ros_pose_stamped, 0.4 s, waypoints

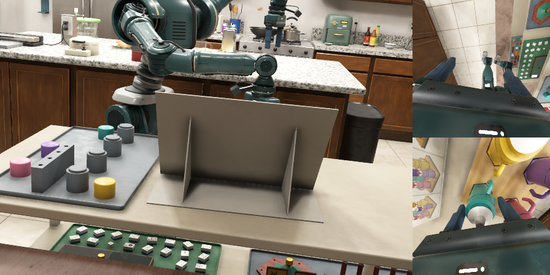R 575 -325 105, 0 -1 -100, -85 53 0, 72. L 372 282 310, 0 0 -100, 0 -100 0, 110. Base. Camera 1040 -1583 494, -43 85 -29, 88 47 8
right_pose: {position: {x: 0.5755, y: -0.3246, z: 0.1047}, orientation: {x: 0.486, y: -0.874, z: 0.004, w: 0.003}}
right_gripper: {position: 0.0719}
left_pose: {position: {x: 0.3720, y: 0.2822, z: 0.3101}, orientation: {x: 1.000, y: 0.000, z: 0.000, w: 0.000}}
left_gripper: {position: 0.1100}
base: {forward: 0.0000, left: 0.0000, turn_left: 0.000}

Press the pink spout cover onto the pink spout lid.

right_pose: {position: {x: 0.5721, y: -0.3285, z: 0.1853}, orientation: {x: 0.486, y: -0.874, z: 0.004, w: 0.002}}
left_pose: {position: {x: 0.3719, y: 0.2823, z: 0.3101}, orientation: {x: 1.000, y: 0.000, z: 0.000, w: 0.000}}
base: {forward: 0.0002, left: -0.0001, turn_left: 0.000}
